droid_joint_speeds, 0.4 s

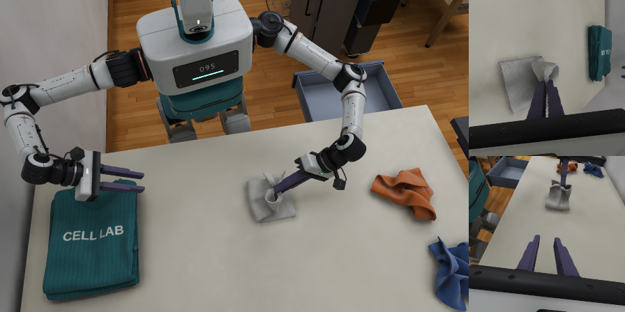R joints 131 92 -119 108 -43 78 -63, 384 -294 993, 14 75 -64, 98 -18 0, 32. L joints 71 42 -61 83 -68 80 28, 515 101 908, -6 -70 -71, -13 -70 70, 6. Torso joints 276. Base. Camera 830 -144 1871, -44 14 -89, 34 94 -2

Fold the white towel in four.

[0.00, 0.00, 0.00, 0.00, 0.00, 0.00, 0.00, 0.75, 0.01, -0.08, -0.03, 0.06, -0.05, -0.06, 0.12, 0.96, 0.000, 0.000, 0.000, 0.000]
